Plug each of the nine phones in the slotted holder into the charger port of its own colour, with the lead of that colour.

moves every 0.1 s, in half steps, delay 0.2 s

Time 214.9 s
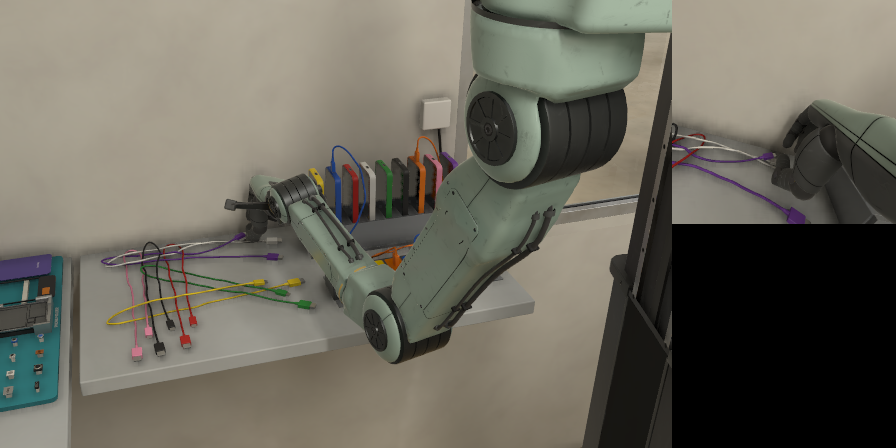C528 R457681582468589532497466594004t522539629i524573630m508552590r487548580e523652461

R527506508476526482500
R519504506482518487500
R510502504490512491500
hold
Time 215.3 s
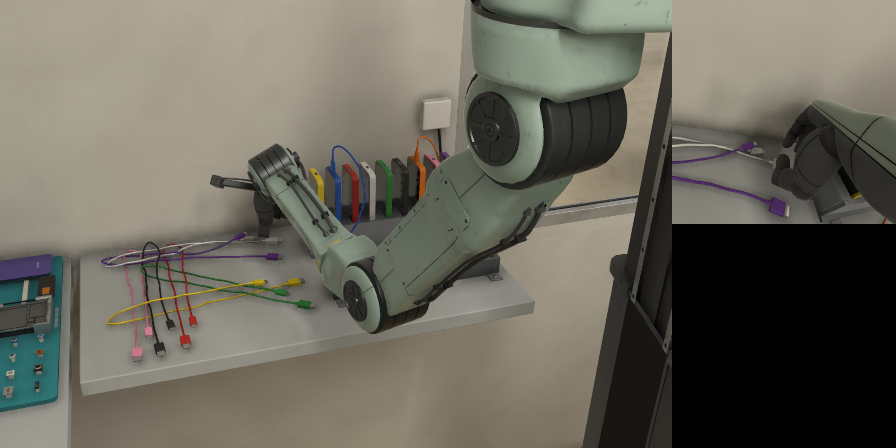C528 R465682583487597519517484597004t522539629i524573630m508552590r487548580e516645469

hold
hold
R492514500500502500500
R483528501501504499500
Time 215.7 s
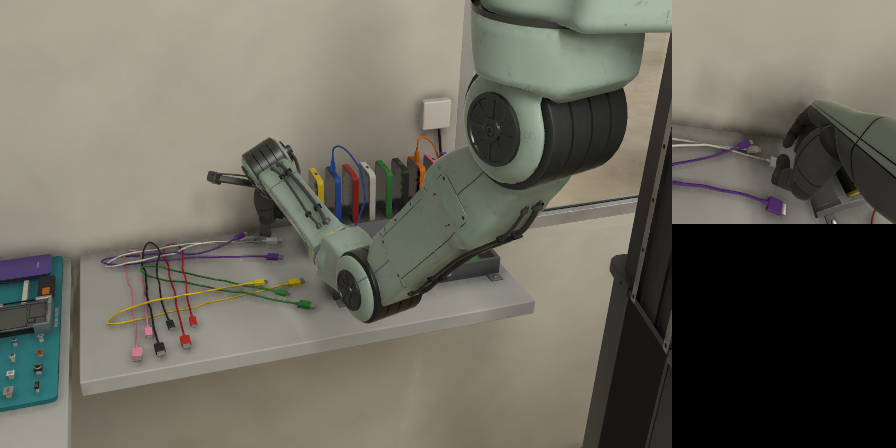C528 R466682583491598516520486597004t522539629i524573630m508552590r487548580e514642471

R477538501503504500500
R479538500
R490530499501502499500
R500518500
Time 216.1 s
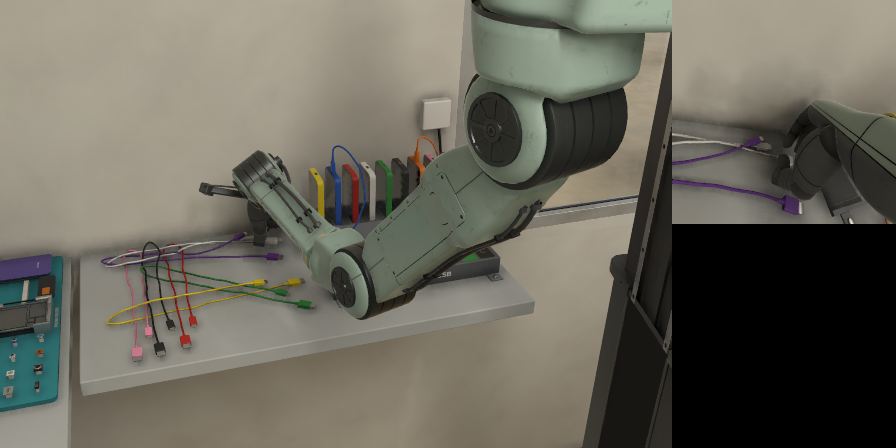C528 R462689584491598517522485596004t522539629i524573630m508552590r487548580e512641472

R503510500
R503508500
hold
hold
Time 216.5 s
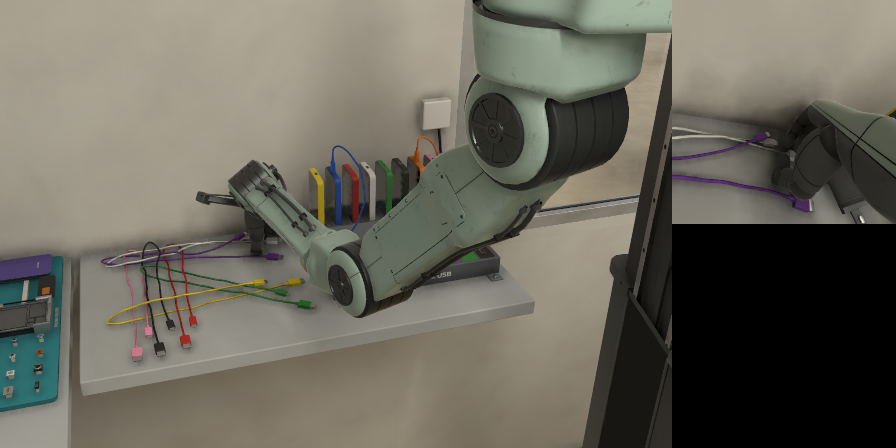C528 R461691584492598518523484596004t522540628i524573630m508552590r487548580e511640472

Rt500501501i501497500
Rt500503501i501495500
hold
Rt500503501i500495500
Rt500502501i500495500
Rt500502501i500495500
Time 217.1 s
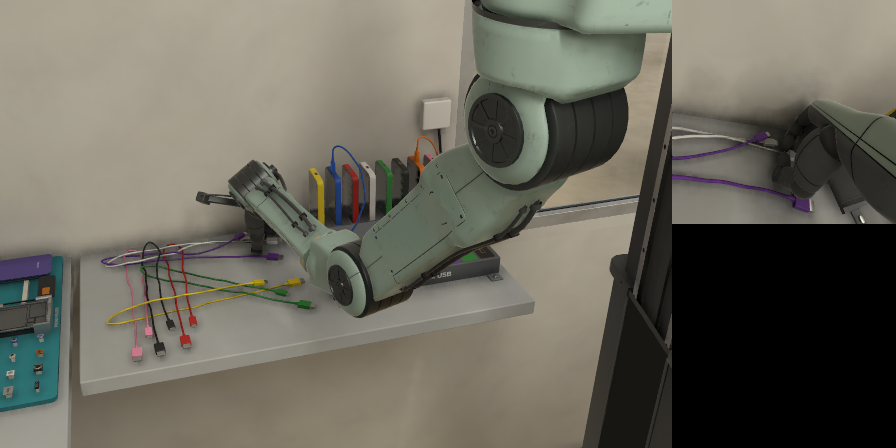C528 R461692584492598518523484596000t523542628i525569631m508552590r487548580e511640472

Rt500502501i501495500
Rt499503501
Rt499503501i500497500
Rt499503501i500495499
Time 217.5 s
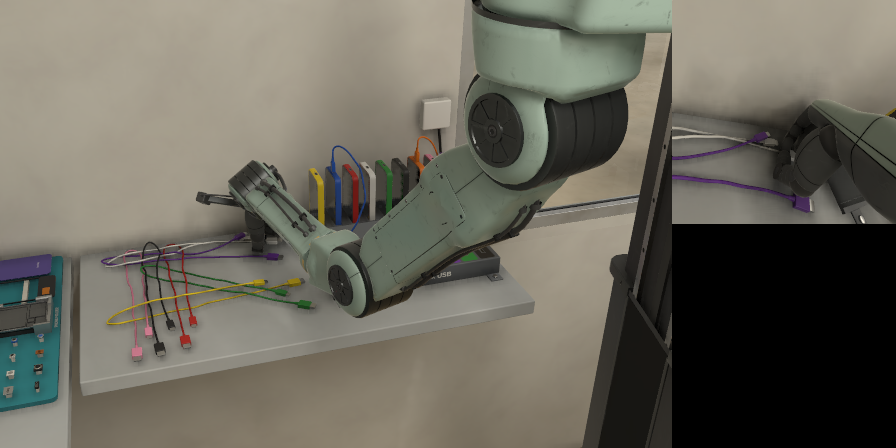C528 R462692584492598518523484596000t523546628i525564631m508552590r487548580e511641472

Rt500504500
Rt500500499i500498499
Rt502512493i503488491m500500498r500500498
Rt503522486i505478483m500499496r500500496
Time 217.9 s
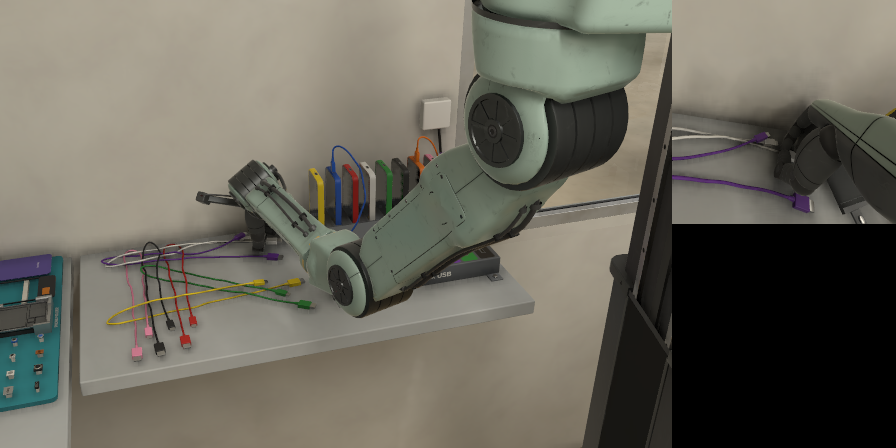C528 R461691584492598518523484596000t522547629i525563632m508552590r487548580e511640472

Rt505530479i507472476
Rm500500496r500500496
R500500500m500500496r500500497
R500494500r500500497
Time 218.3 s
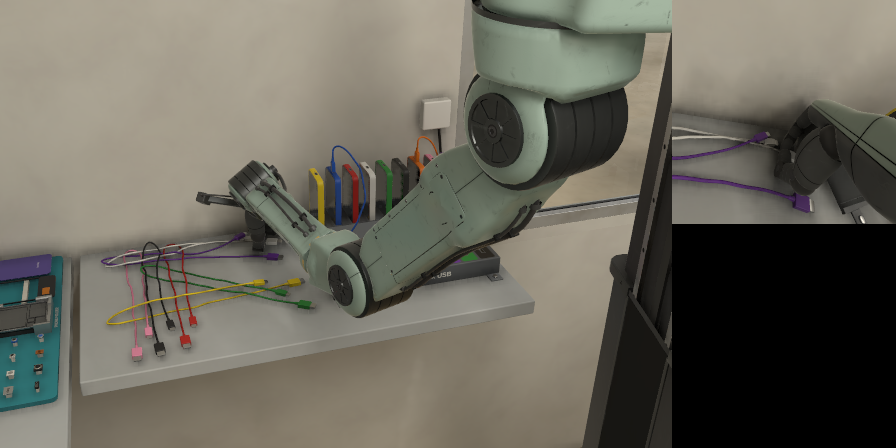C528 R462692584492598518523484596000t523548628i525562631m508551587r487548576e511641472

R501482501t505527481i507473478m500500496r500501497
R501470499t504524484i506476481m500500496r500501497
R501472499t503520487i505479484r500501497
R500486500t502517490i504483487m500500496r500501497
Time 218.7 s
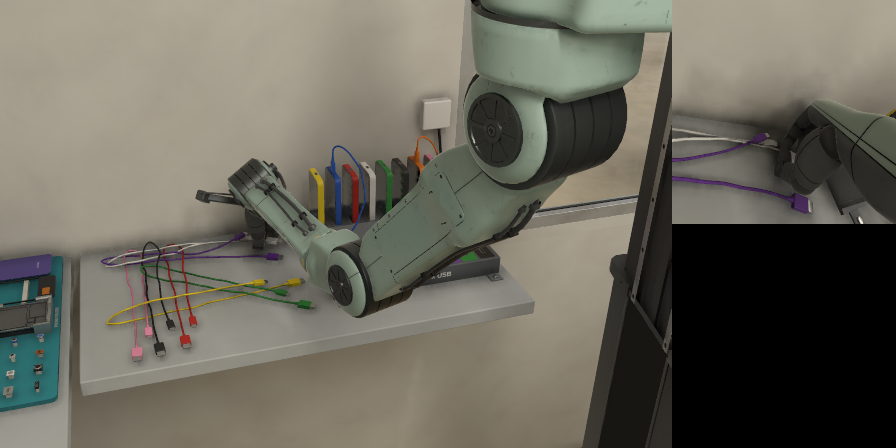C528 R462690584492598518523484596000t523549628i525563632m508552582r487549573e511641472

Rt502514492i504485490r500501497
Rm500501497r500501497
Rr500501498
Rm500502499r500502499
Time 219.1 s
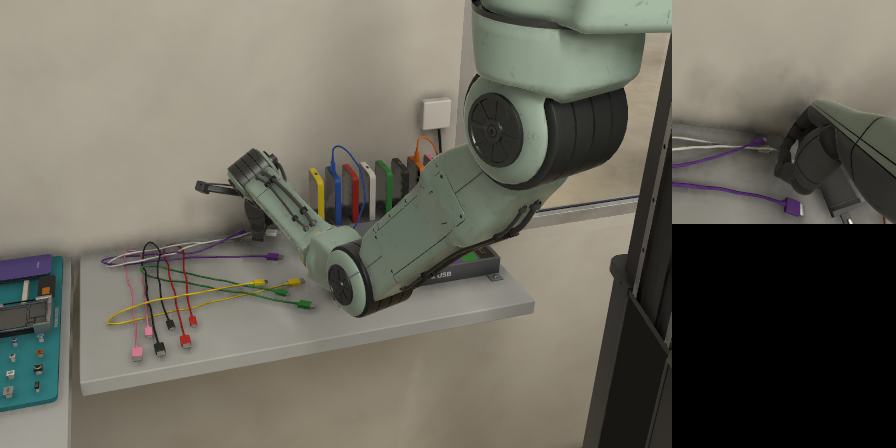C528 R462686584492598518523484596000t523548629i525563632m508552578r487550569e511640472

hold
hold
R501502496499500501500
R504506490496500502500
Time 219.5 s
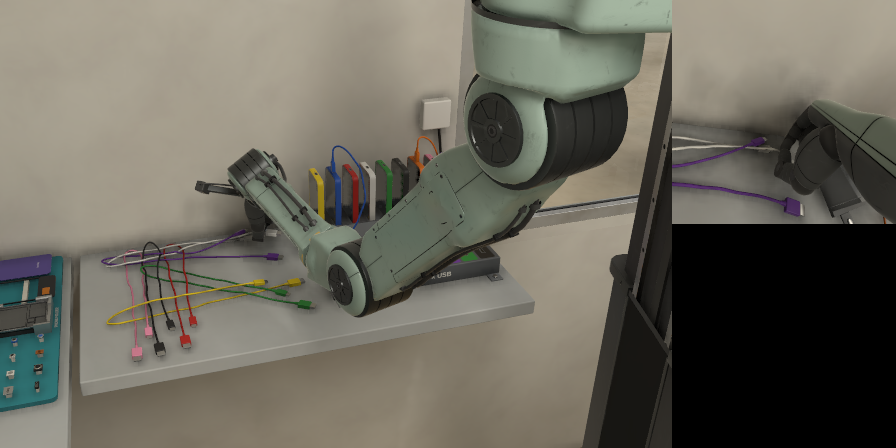C528 R462686584492598518523484596000t523548629i525563632m508554576r487552567e511640472

R504508480492502503500
R505506470489504503500
R506506460486508504500
R504504450486510504500
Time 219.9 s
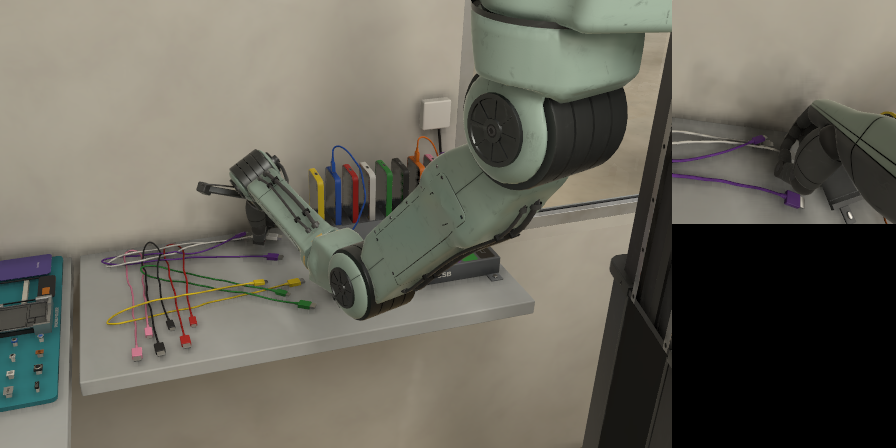C528 R462688581491598515524488596000t523548629i525563632m508554576r487552567e512641471

R500502446489512503500t502516490i504483488
R495502445490514502500t503519488i505481485
R493504448494514500500t503522486i505478483
R490504454499514499500t504524484i506476481
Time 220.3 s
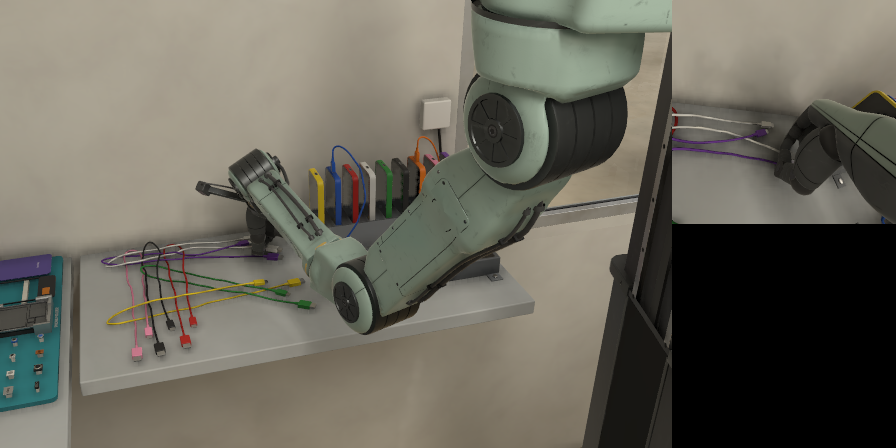C528 R463689571488599506531497595000t523548629i525563632m508554576r487552567e513645467

R489508464499510499500t505527481i507474478
R491508474500508500500t505529478i507472475
R495508485500506500500t505527480i507473477
R497508492t504524483i506476480m500501498r500500499
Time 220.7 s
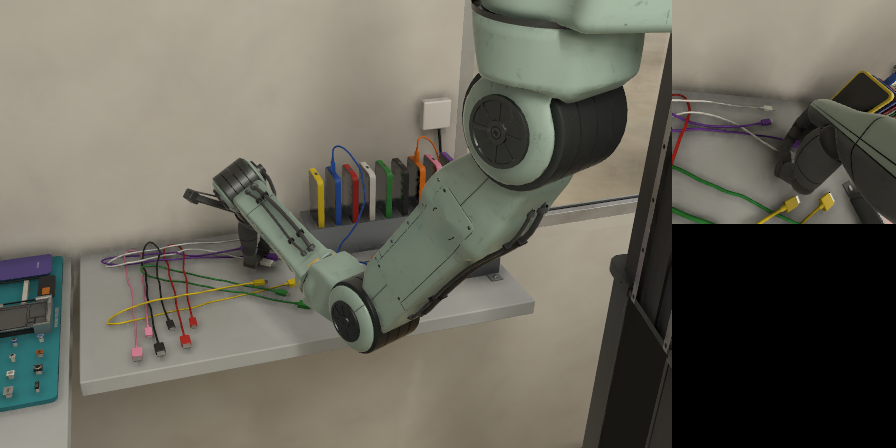C528 R461690561489599505540500592000t523549629i525563632m508554576r487552567e512648461

R498504496497500500500t503520487i505479484m500501497r499501498
Rt502516490i504482487
Rt502514492i503485490m500500499
Ri503485489m500500501r500500501
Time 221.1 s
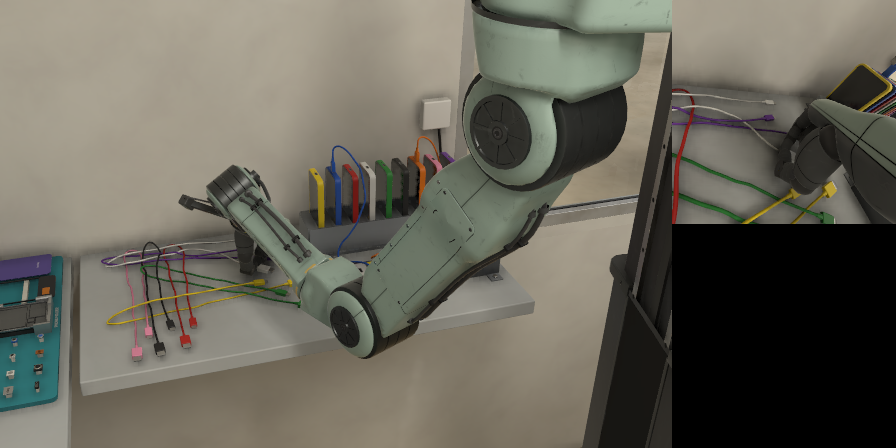C528 R460691558489599505543500590000t523549629i525563632m508555574r486553566e511648460

Rm500499502
Rt501509494i502491492m500499505r501498504
Rt500499498i500502497m500500508r501496507
Rt499491500i498510499m500499509r501496512
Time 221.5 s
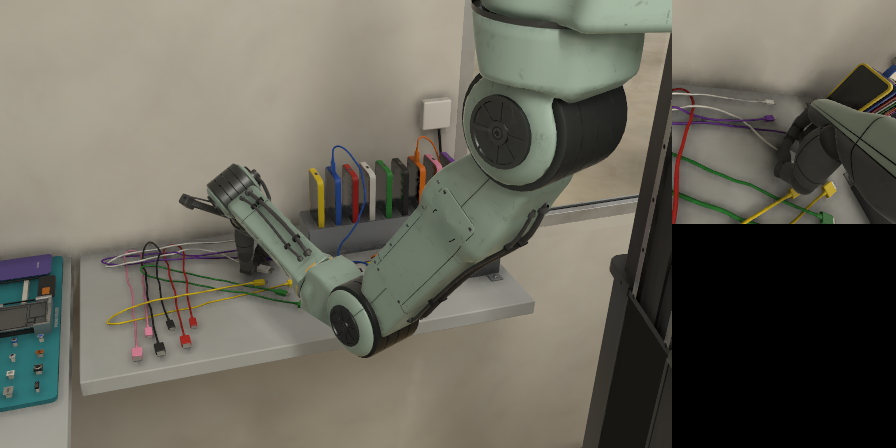C528 R460691558489599505542500591000t523549629i526563632m508555574r486553566e511648460

R500498500t498490500i496511499m500500507
R500496500i497509500m500500507r500500507
R501494499i498503500m500499506
R503488497500496500500m500500503
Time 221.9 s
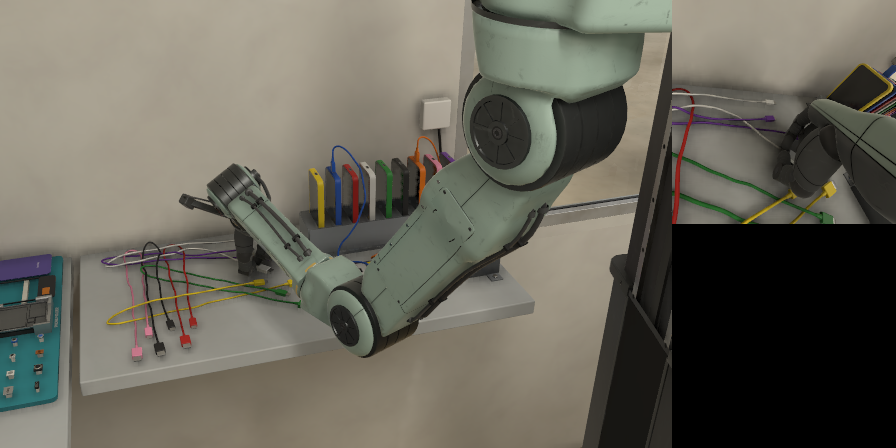C528 R460691558489599505542500591001t523542628i525571630m508553584r487548577e511648460

R508482494500490500500t500500501i500499501m500499502
R516476491500478500500
R525476484500466500500
R534480477500452500500
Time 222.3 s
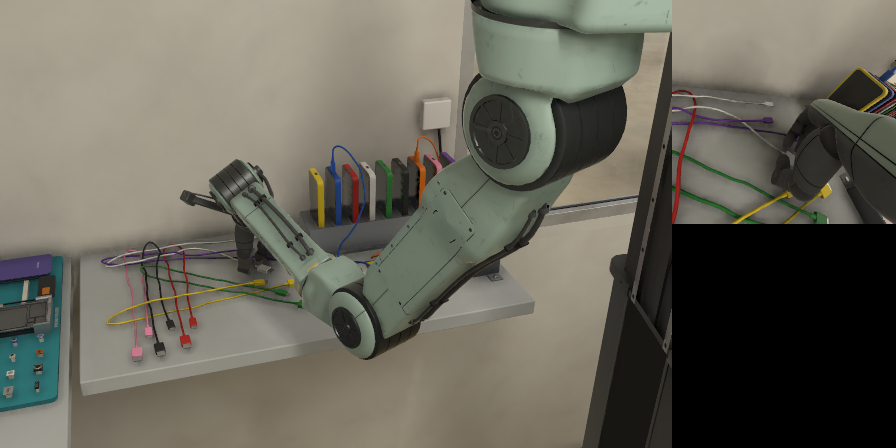C528 R461688557489599504539500592006t522538628i524574631m508553588r487549580e513649459

R538484472500444500500
R537486474500446500500
R531490477501454501500
R522494485499468501500
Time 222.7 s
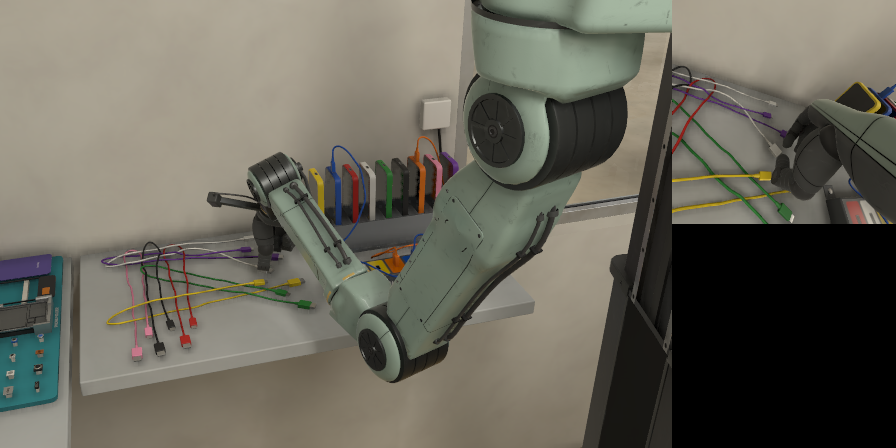C528 R468684552488599501506500600005t522539629i524574631m508552589r487549580e522655454

R514496491499480501500
R507498495500490500500
hold
R500500500
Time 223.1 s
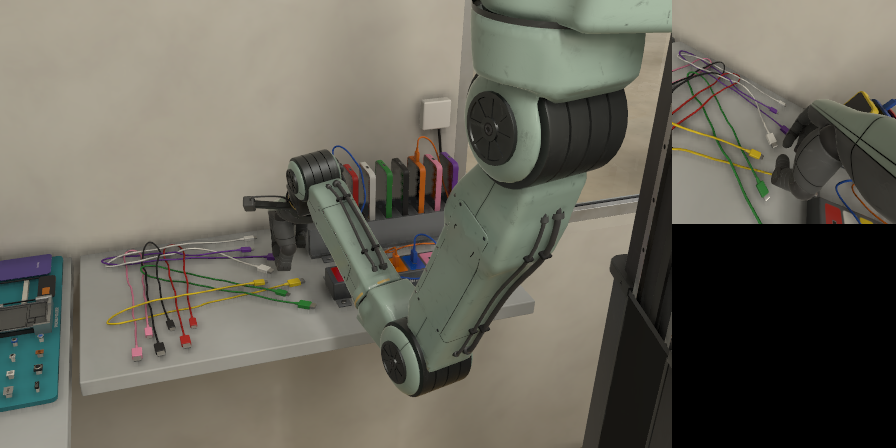C528 R473682549488599498479499598005t522539629i524574631m508552589r487549580e529657451

hold
hold
R494504498497500500500
R486512495493498499500
R471520493490496496500
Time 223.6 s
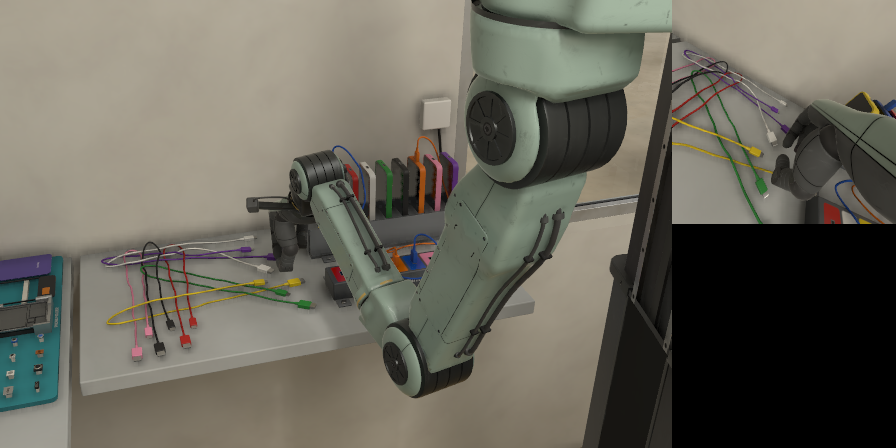C528 R473682548488599498478500598005t522539629i524574631m508552589r487549580e529658451

R463526491487494497500
R467528492487496497500
R478528494490498496500
R489520498
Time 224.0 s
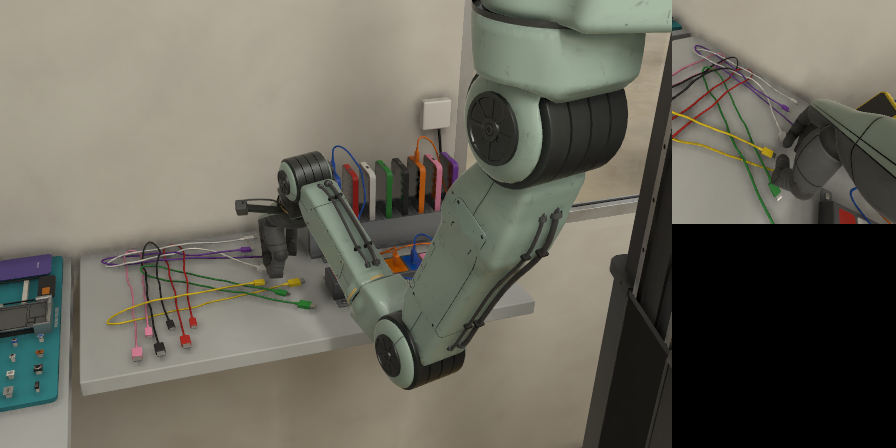C528 R468686547490599490475507597005t522539629i524574631m508552589r487549580e526656454

R497512500
R501512501i500501500
R502514504
hold
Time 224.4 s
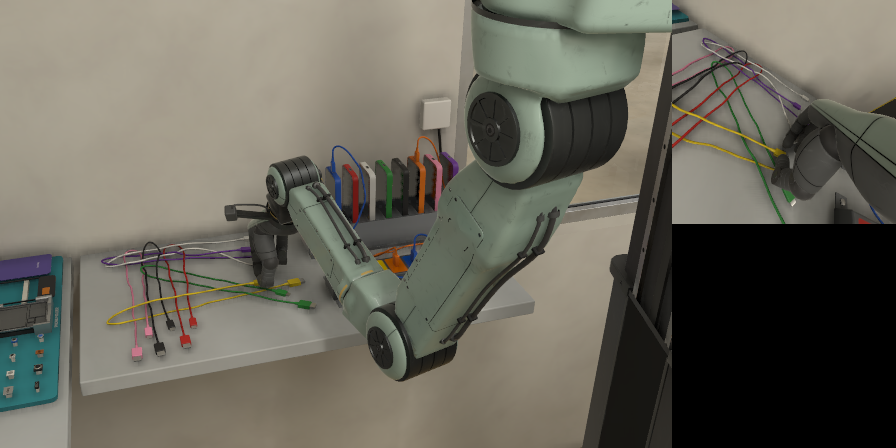C528 R464690546491599486474512596004t522539629i524572631m508552589r487549580e524654456

hold
Ri499503502
hold
Ri499503502
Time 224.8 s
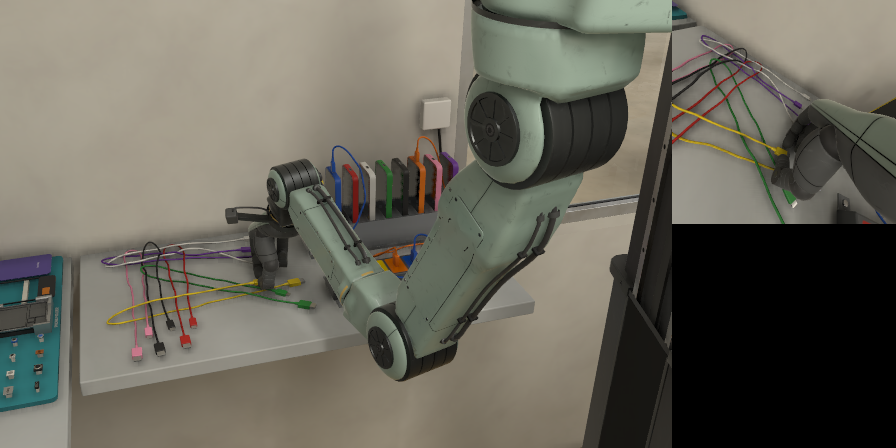C528 R465692546491599486474512596004t522539629i524572629m508552589r487549580e524655456

Ri499504502
Rt500502500i500501502
Rt500505499i500497501
Ri500496501
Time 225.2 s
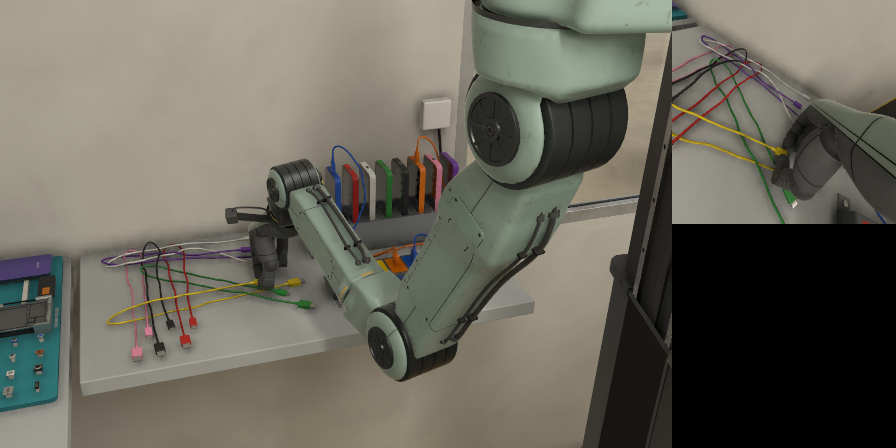C528 R464692546491599486474512596004t522539629i524572630m508552589r487549580e524655456

Rt500505500i501495501
Rt500499500i500499500
Rt500503498i500496498m500500498r500500498
Rt501508495i501492495m500500496r500500496
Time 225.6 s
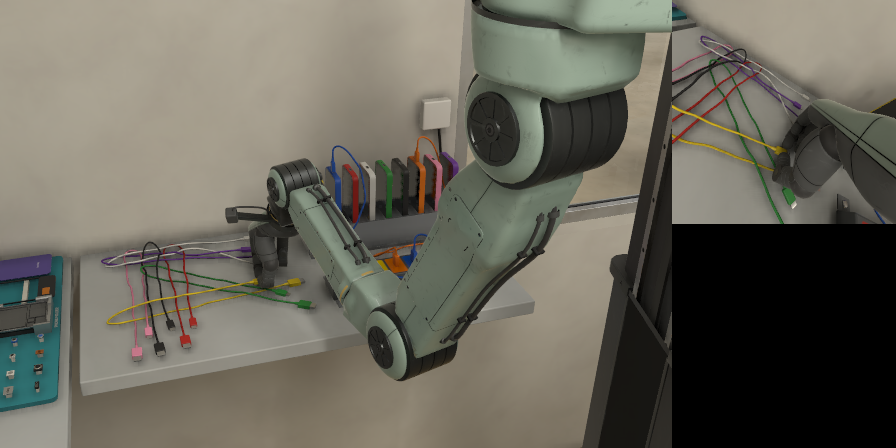C528 R464691547491599486474512596000t522542629i524570631m508552589r487549580e524654456

Rt501510495i502492495
Rt501508496m500500496r500500496
Rt501510496i502491495m500500496r500500497
Rm500500496r500500497
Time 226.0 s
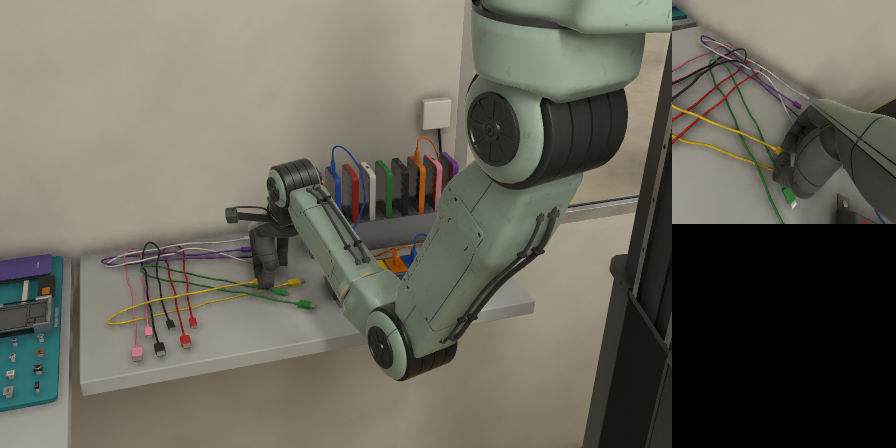C528 R465692547491599486474512596000t523543628i524569630m508552586r487549577e524654456

Rt501511496i502490495m500500496r500500497
hold
Rt501511495i501489494m500500496r500501497
hold
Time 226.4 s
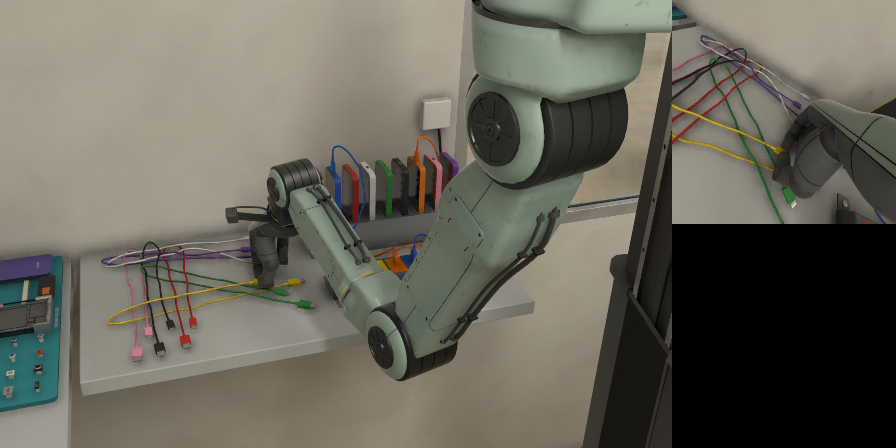C528 R465692547491599485474512596000t523543628i525569630m508552581r487549573e524654456

Rm500501497r500501497
hold
R501496499m500501498r499501498
R501488499
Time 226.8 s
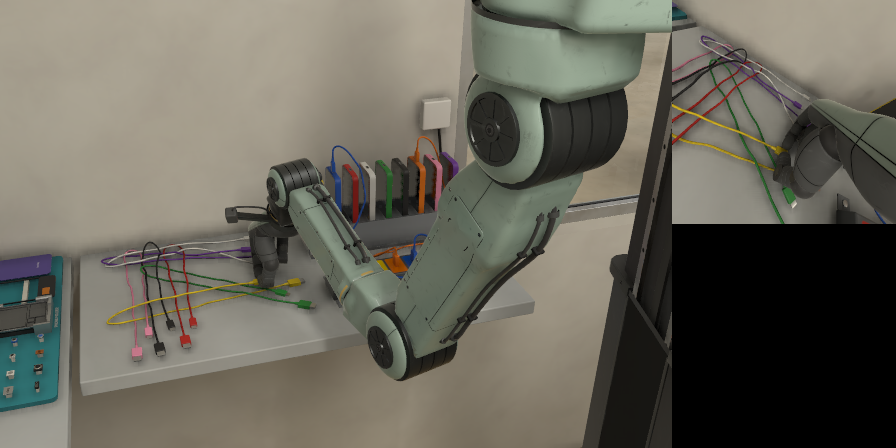C528 R464691547491599485474512596000t522543628i524569630m508553577r487550570e524654456

R500476500
R500468500r500501499
R500478500
hold
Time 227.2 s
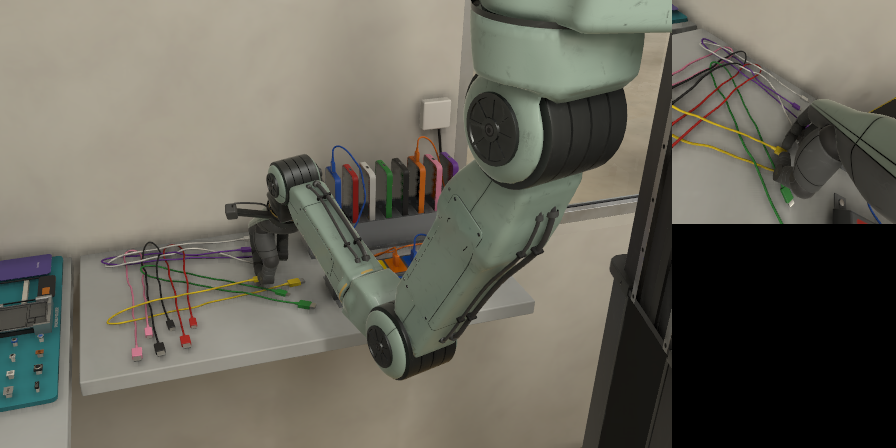C528 R465689546491599485474512596000t522543628i524569631m508554576r486551568e524654456

hold
R496488499501500501500
R493474496503500503500
R487456494506500502500
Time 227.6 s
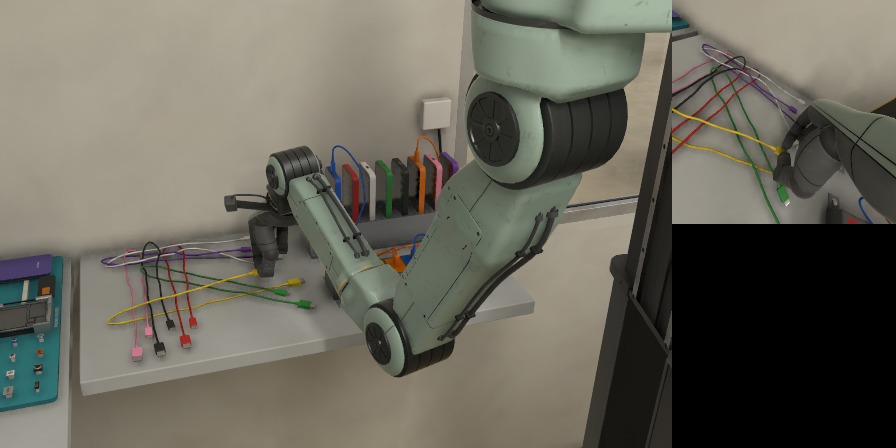C528 R465686546492599485474512596000t522543628i524569631m508554576r486552567e523654457

R478438491509500502500
R468420485510500501500
R458408481509498502500
R452402479509496502500
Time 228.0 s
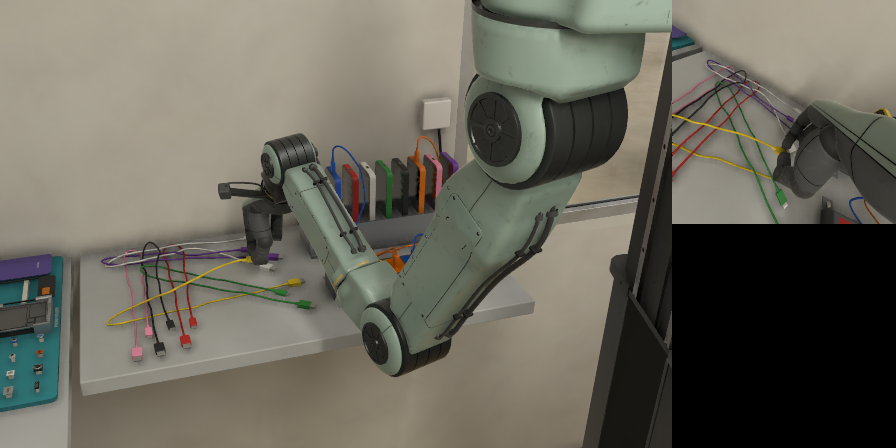C528 R462677545490599490474507596000t522543628i524569631m508554576r486552567e522653457

R446402476506492502500
R440406474501490501500
R436408473500490500500
R434412468499490499500
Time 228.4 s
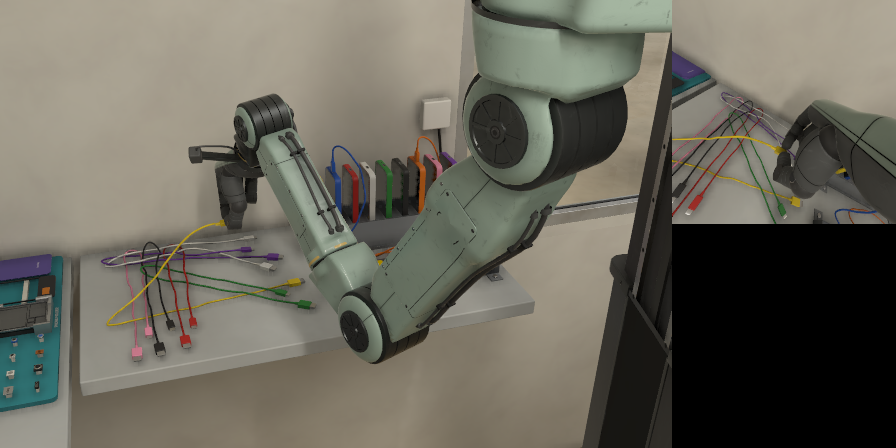C528 R451655541488599497471500596000t522543628i524569631m508554576r486552567e514649460

R433416461499488499500
R431420454500486500500
R430428449501484501500
R433438443500484503500
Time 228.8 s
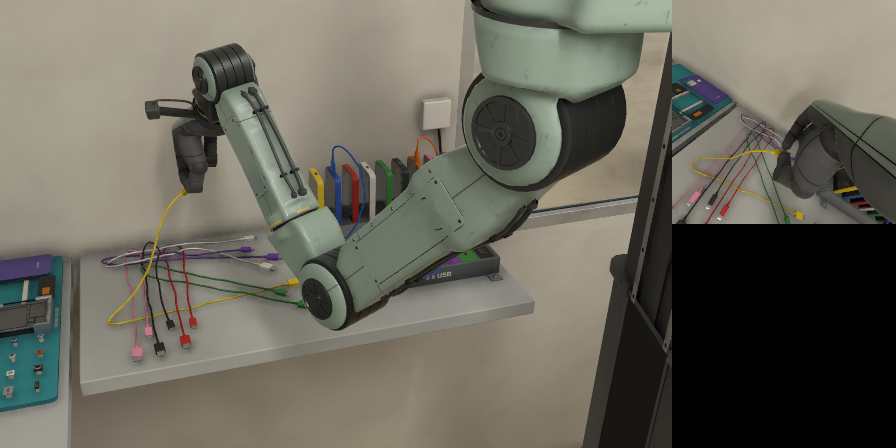C528 R436636534489599496464500593000t522543629i524569630m508554576r486552567e500639465

R438450437500484503500
R453472429501484501500
R470494422501486501500
R492520418500488503500
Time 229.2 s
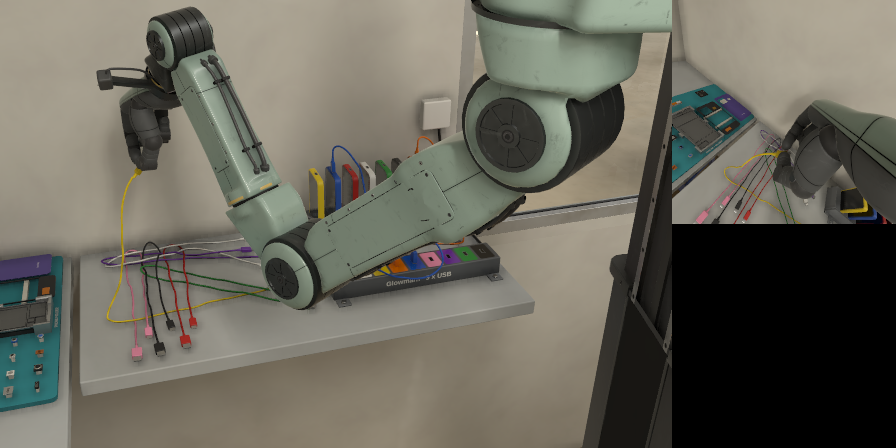C528 R421622521488599495453499588000t522543629i524569630m508554576r486552567e489631464

R509542417
R525560421
R530568427499500499500
R528564439497502497500
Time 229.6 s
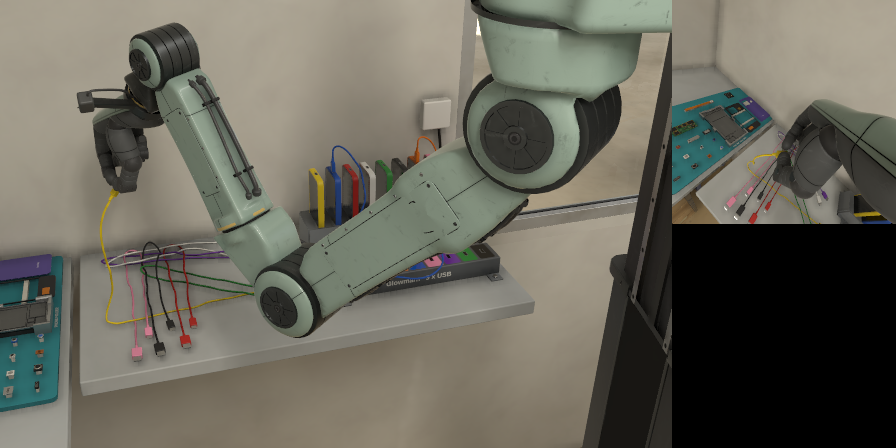C528 R418625503488599495445497584000t522543629i524569630m508554576r486552567e489638454

R523554453496504496500
R518538471
R510524482497502497500
R505512491
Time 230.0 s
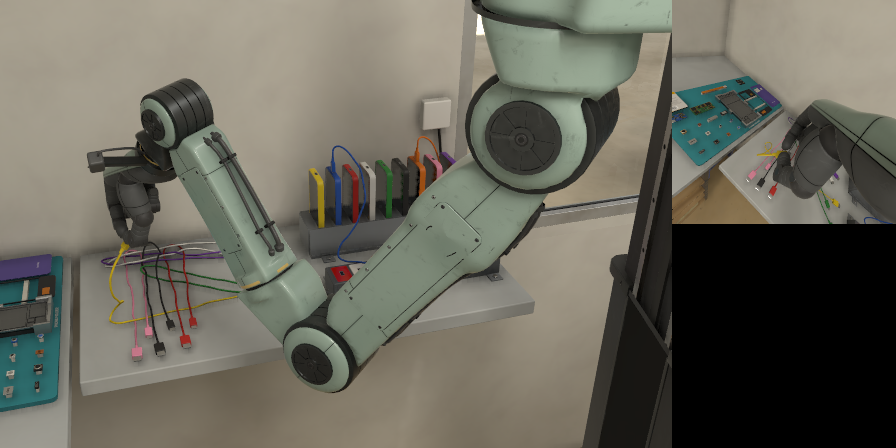C528 R425639489489599494447499585000t522543629i524569630m508554575r486552567e499649443

hold
hold
hold
R499506499
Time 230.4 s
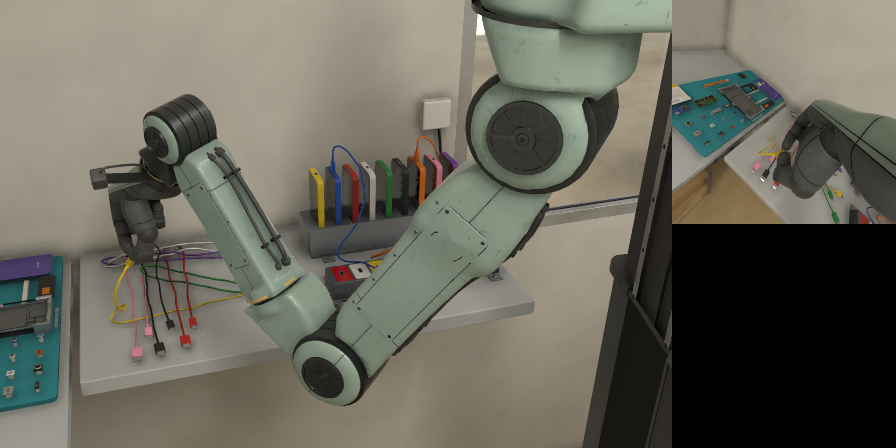C528 R426642487490599493448500585000t522543629i524569630m508554575r486552567e501651441

R497516495500504500500
R498530490500508500500
R501544487500510500500
R503558487500512500500
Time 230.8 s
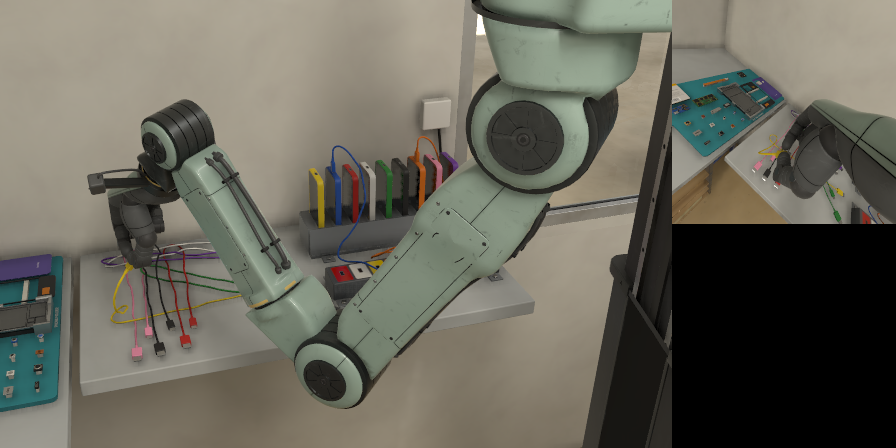C528 R426644486489599494450500586000t522543629i524569630m508554575r486552567e502651440

R511568488500516500500
R519574493501520501500
R527576500501522501500
R534572506500520500500
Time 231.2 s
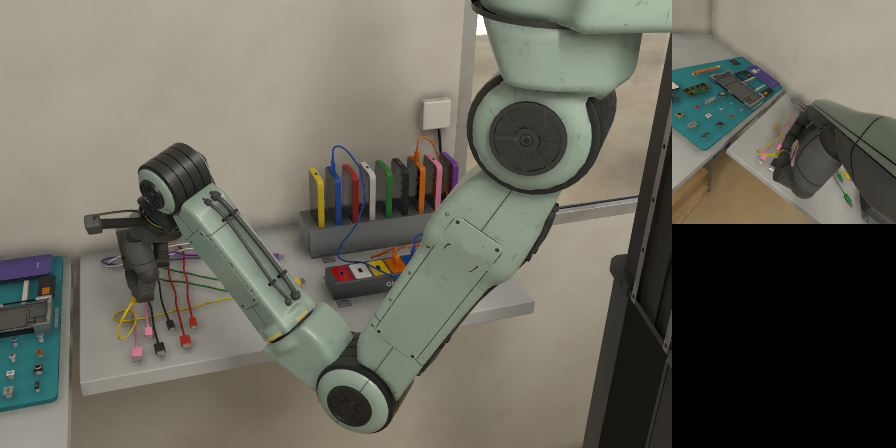C528 R427658483489599495459500591000t522543629i524569630m508554575r486552567e508656434

R538564512500518500500
R534554516500516500500
R529540515500514500500
R520526510500510500500
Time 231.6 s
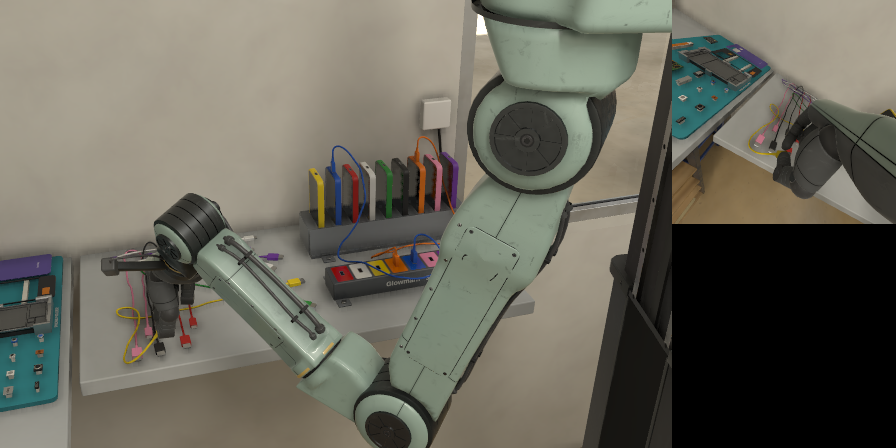C528 R435674485488599496473500596000t522543629i524569630m508554576r486552567e520661429

R513516506
R504508504501502499500
R501502501
R500500500
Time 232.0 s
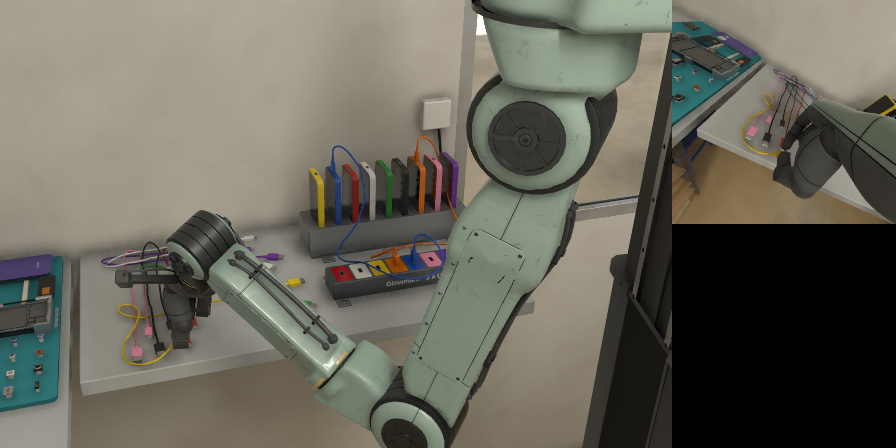C528 R439679488488599497479500598000t522543629i524569630m508554576r486552567e525662427

hold
hold
R504500496500504500500
R509498490500510500500
R516500482500516500500
